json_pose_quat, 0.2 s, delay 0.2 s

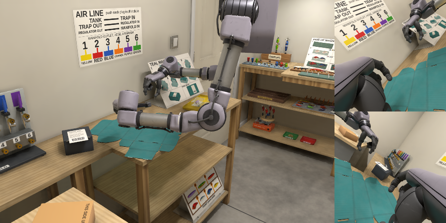R 481 -160 144, 18 33 -93, 53 76 37, 40, tips 15 9 117, 24 84 119, 5 43 74, -11 40 66, -27 38 59. L 480 159 144, 17 -34 -92, -53 76 -38, 40, tips 15 -9 117, 24 -84 119, 5 -44 75, -11 -40 66, -27 -38 59. Base. Camera 8 1207 638, 25 -89 -38, -96 -26 0
{"right": {"position": [0.481, -0.160, 0.144], "rotation": [0.035, 0.291, 0.937, 0.189], "gripper": 0.040, "thumb": [0.015, 0.009, 0.117], "index": [0.024, 0.084, 0.119], "middle": [0.005, 0.043, 0.074], "ring": [-0.011, 0.040, 0.066], "little": [-0.027, 0.038, 0.059]}, "left": {"position": [0.480, 0.159, 0.144], "rotation": [0.033, -0.291, 0.936, -0.193], "gripper": 0.040, "thumb": [0.015, -0.009, 0.117], "index": [0.024, -0.084, 0.119], "middle": [0.005, -0.044, 0.075], "ring": [-0.011, -0.040, 0.066], "little": [-0.027, -0.038, 0.059]}, "base": [0.000, 0.000, 0.000]}

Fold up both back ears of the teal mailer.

{"right": {"rotation": [0.035, 0.291, 0.937, 0.190], "index": [0.025, 0.084, 0.119], "ring": [-0.011, 0.040, 0.067], "little": [-0.027, 0.038, 0.060]}, "left": {"rotation": [0.033, -0.291, 0.937, -0.192], "thumb": [0.016, -0.009, 0.117], "index": [0.025, -0.084, 0.119], "ring": [-0.011, -0.040, 0.067], "little": [-0.027, -0.038, 0.060]}, "base": [0.003, -0.011, 0.037]}
